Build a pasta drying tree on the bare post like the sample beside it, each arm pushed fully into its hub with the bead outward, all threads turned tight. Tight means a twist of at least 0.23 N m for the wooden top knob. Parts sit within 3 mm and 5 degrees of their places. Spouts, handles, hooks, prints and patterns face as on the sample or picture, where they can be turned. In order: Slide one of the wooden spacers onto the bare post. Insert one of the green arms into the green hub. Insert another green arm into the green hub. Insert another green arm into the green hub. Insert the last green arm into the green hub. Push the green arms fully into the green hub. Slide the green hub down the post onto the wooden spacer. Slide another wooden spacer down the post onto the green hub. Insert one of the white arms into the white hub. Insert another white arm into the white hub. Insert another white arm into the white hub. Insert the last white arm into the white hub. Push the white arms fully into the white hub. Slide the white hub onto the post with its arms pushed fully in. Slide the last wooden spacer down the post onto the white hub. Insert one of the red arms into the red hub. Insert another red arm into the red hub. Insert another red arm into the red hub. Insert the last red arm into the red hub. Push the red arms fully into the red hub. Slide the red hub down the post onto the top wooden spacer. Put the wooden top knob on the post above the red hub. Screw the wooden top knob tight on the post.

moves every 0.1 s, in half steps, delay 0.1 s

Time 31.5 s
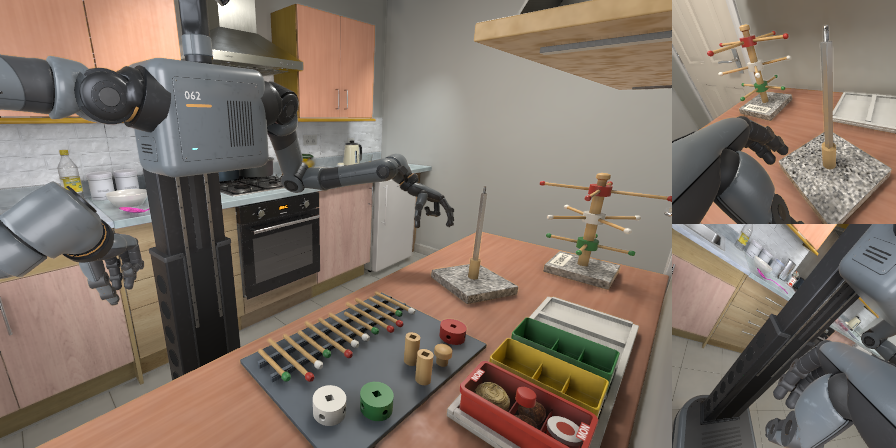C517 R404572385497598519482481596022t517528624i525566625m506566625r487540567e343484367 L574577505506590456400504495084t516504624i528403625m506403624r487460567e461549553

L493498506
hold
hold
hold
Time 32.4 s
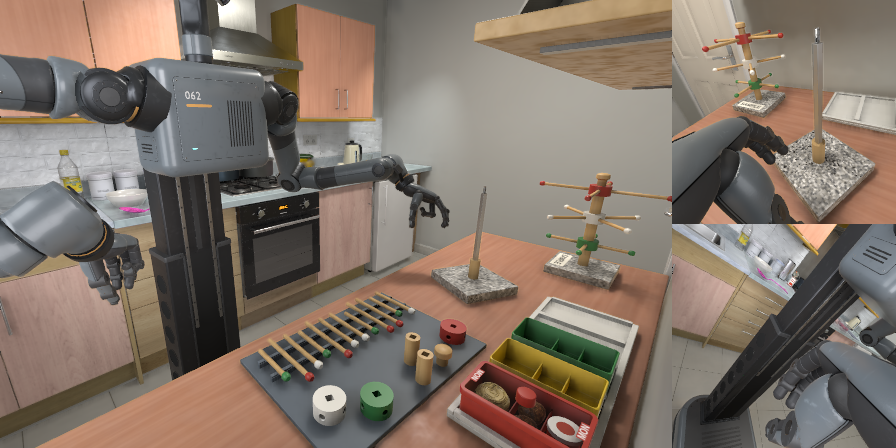C517 R404572385497598519482481596022t517528624i525566625m506566625r487540567e343484367 L571578497500588453400499498084t516504624i528403625m506403624r487460567e464550551

L475514347490512515500e542524450
L462508326490514515500e549524440
L448500311494516516500e555520432
L433490303496518514500e560516426
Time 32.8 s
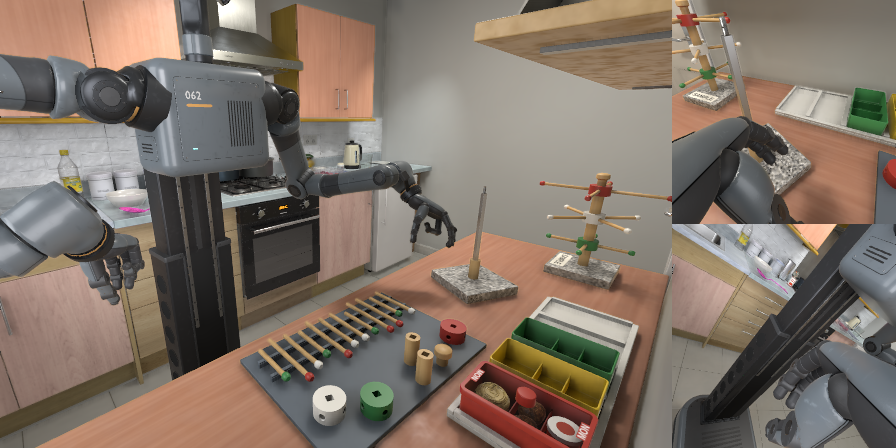C517 R404572385497598519482481596022t517528624i525566625m506566625r487540567e343484367 L564581462485584448401487507084t516504624i528403625m506403624r487460567e474555538

L419476301499520511500e560510420
L407468308502520506500e561504416
L399462323504520501500e559496414
L392460344505518496500e555490417
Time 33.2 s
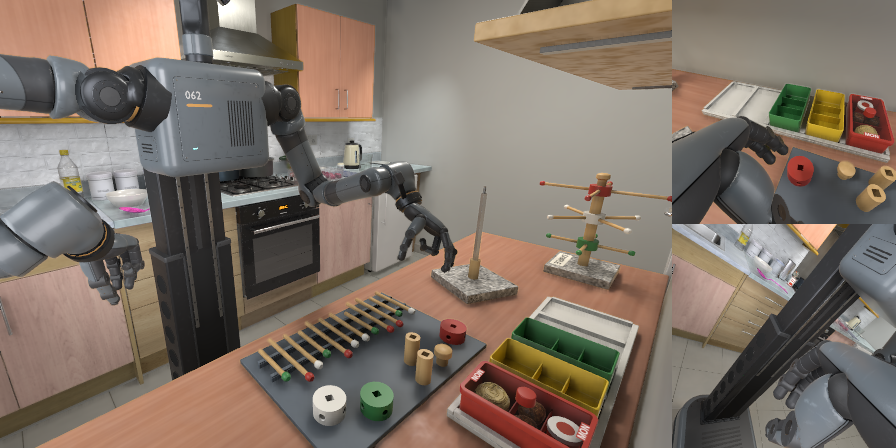C517 R404572385497598519482481596022t517528624i525566625m506566625r487540567e343484367 L545576420473583451404481521084t516504624i528403625m506403624r487460567e487556520

L390458365506516492500e550484421
L395460389507514488500e543480425
L403464409506510484500e539478433
L415470429503508482500e533476441
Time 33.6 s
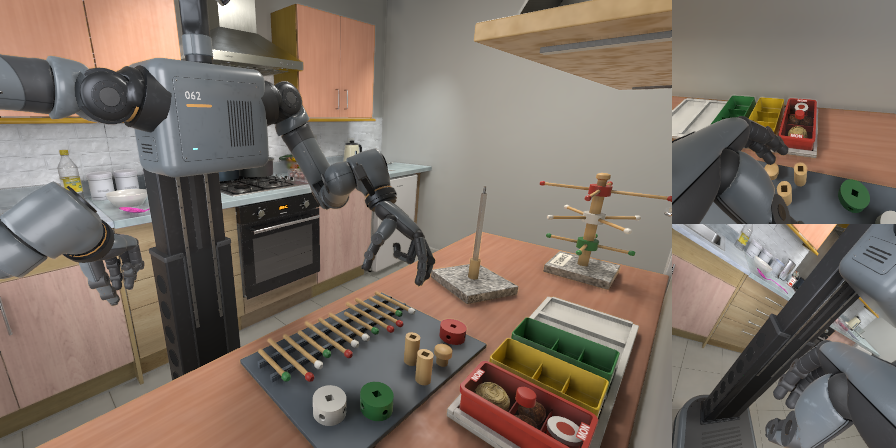C517 R404572385497598519482481596022t517528624i525566625m506566625r487540567e343484367 L525568395474587458406486530084t516504624i528403625m506403624r487460567e495553507

L428476446504508484500e525478451
L445482462502506487500e520480461
L461486474501504489500e515484473
L475492486500502492500e510490485
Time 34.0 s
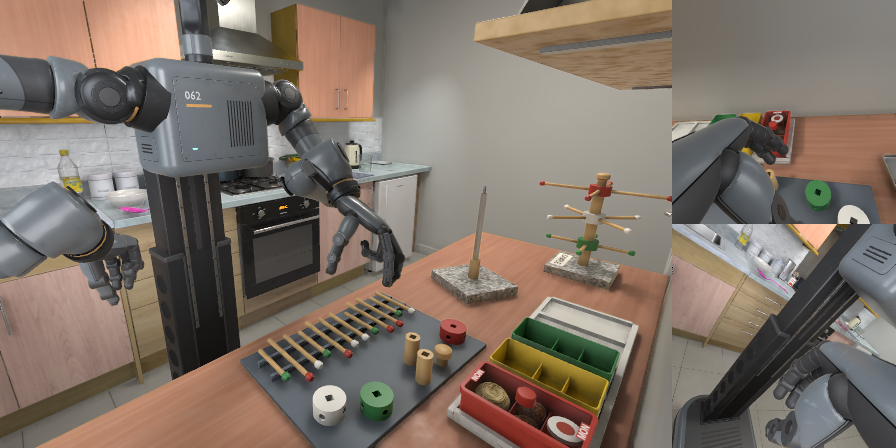C517 R404572385497598519482481596022t517528624i525566625m506566625r487540567e343484367 L508563382484591462406498535084t516504624i528403625m506403624r487460567e502547494

L488496495
hold
hold
L502502499
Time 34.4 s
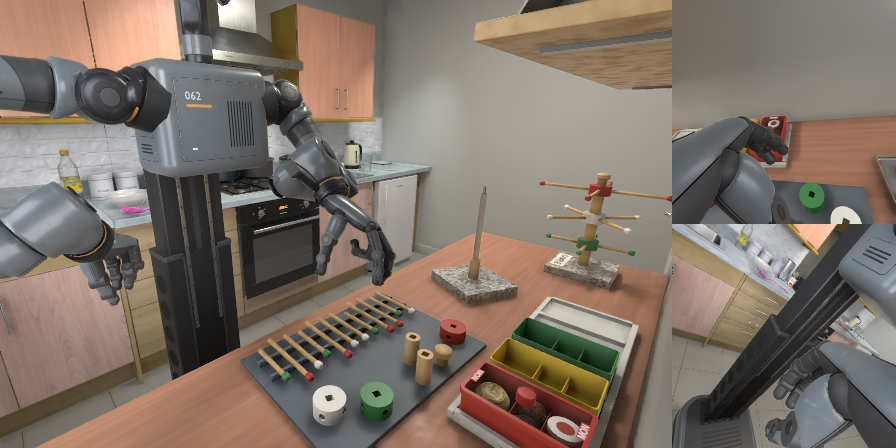C517 R404572385497598519482481596022t517528624i525566625m506566625r487540567e343484367 L506562381486592462406500535084t516504624i528403625m506403624r487460567e502547493

L503508497
L507516494501500502500
L513538486502500501500
L522560477
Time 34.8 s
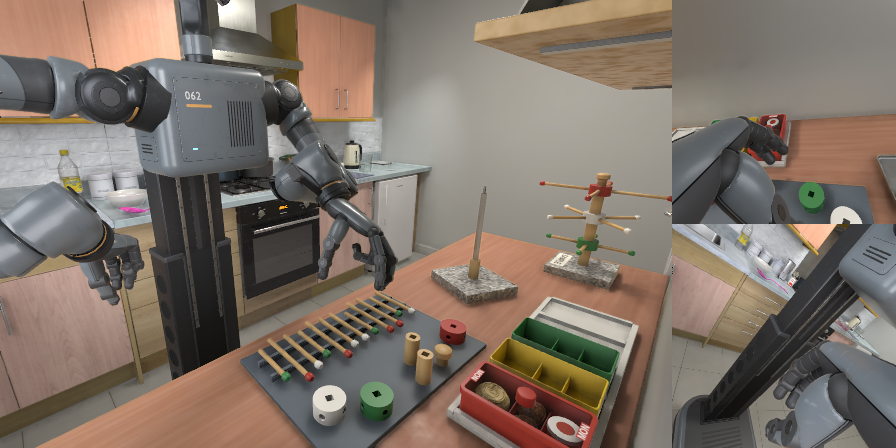C517 R404572385497598519482481596022t517528624i525566625m506566625r487540567e343484367 L508566379485592463406499535084t516504624i528403625m506403624r487460567e502547493

L528578469
L534588465e496498485
L534594465e494496481
L532594468e489500476
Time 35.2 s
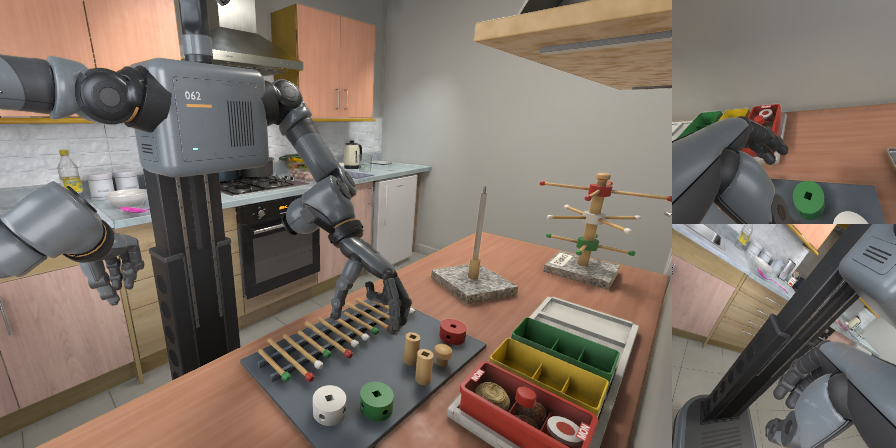C517 R404572385497598519482481596022t517528624i525566625m506566625r487540567e343484367 L515584372485592464406499535084t516504624i528403625m506403624r487460567e500547489

L524588476498500499500e486504479
L516576485496500499500e485504484
L508552493
L501528498
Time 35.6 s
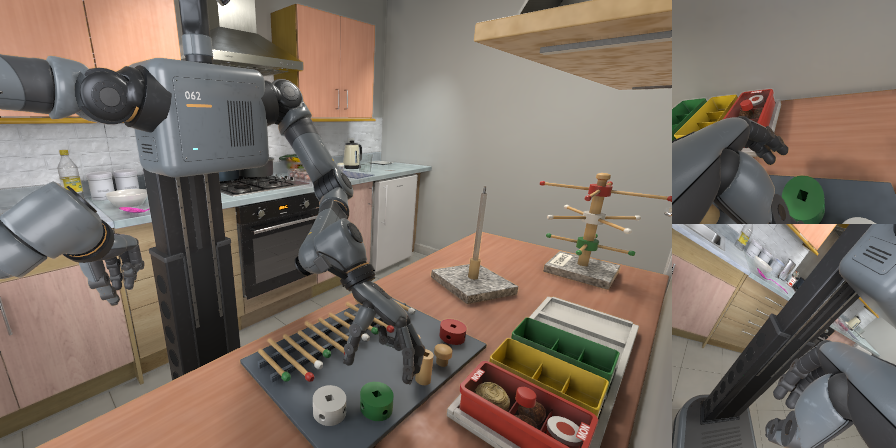C517 R404572385497598519482481596022t517528624i525566625m506566625r487540567e343484367 L518600368485591462407500536084t516504624i528403625m506403624r487460567e497547486

L502510499
hold
L501500502
hold
Lt500497500i500502500m500503500
L499504498t500495500i500505500m500505500
